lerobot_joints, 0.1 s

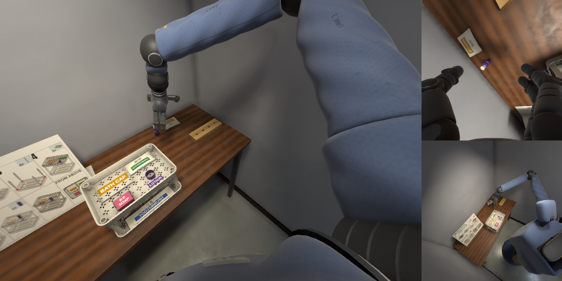R joints 112 19 -116 105 -57 -3 5, 819 48 203, 33 14 -93, -93 19 -31, 121, tips 0 -73 177, 15 71 178, -15 71 178. Torso joints 714. Base. Head -15 47. Camera 135 -25 709, 66 -18 -73, -27 -96 0
{"j1.pos": 112.4, "j2.pos": 18.6, "j3.pos": -115.8, "j4.pos": 104.6, "j5.pos": -57.4, "j6.pos": -3.2, "j7.pos": 5.3, "grip.pos": 80, "thumb_x.pos": 0.0, "thumb_y.pos": -72.5, "thumb_z.pos": 177.1, "index_x.pos": 15.2, "index_y.pos": 71.1, "index_z.pos": 178.2, "middle_x.pos": -15.2, "middle_y.pos": 71.1, "middle_z.pos": 178.2, "t1.pos": 713.7, "forward.pos": 0.0, "left.pos": 0.0, "turn_left.pos": 0.0, "pan.pos": -15.4, "tilt.pos": 46.6}

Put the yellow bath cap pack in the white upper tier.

{"j1.pos": 108.6, "j2.pos": 18.7, "j3.pos": -115.0, "j4.pos": 98.6, "j5.pos": -57.7, "j6.pos": -5.2, "j7.pos": 17.0, "grip.pos": 80, "thumb_x.pos": 0.0, "thumb_y.pos": -72.3, "thumb_z.pos": 176.9, "index_x.pos": 15.2, "index_y.pos": 71.5, "index_z.pos": 178.1, "middle_x.pos": -15.2, "middle_y.pos": 71.4, "middle_z.pos": 178.1, "t1.pos": 713.7, "forward.pos": 0.0, "left.pos": 0.0, "turn_left.pos": 0.0, "pan.pos": -15.3, "tilt.pos": 46.6}
